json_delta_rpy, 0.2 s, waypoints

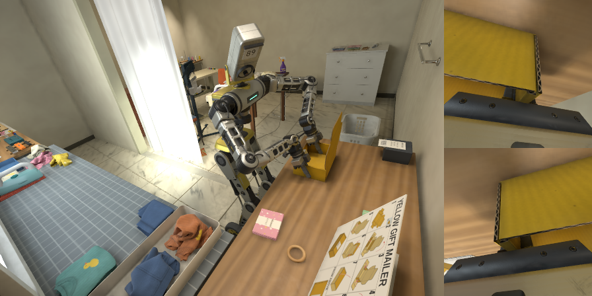R 451 -59 22, 49 2 -87, -4 100 0, 9. L 439 181 21, 47 2 -88, -5 100 0, 9. Base. Camera 710 -952 773, -59 62 -52, 78 61 -15

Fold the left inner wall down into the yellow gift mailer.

{"right": {"position": {"x": 0.6, "y": 0.7, "z": -4.2}, "rotation": {"roll": 0.0, "pitch": -0.6, "yaw": 0.0}, "grip": 0.17}, "left": {"position": {"x": 2.4, "y": -2.8, "z": -2.3}, "rotation": {"roll": -0.1, "pitch": -2.1, "yaw": 0.0}, "grip": 0.22}}
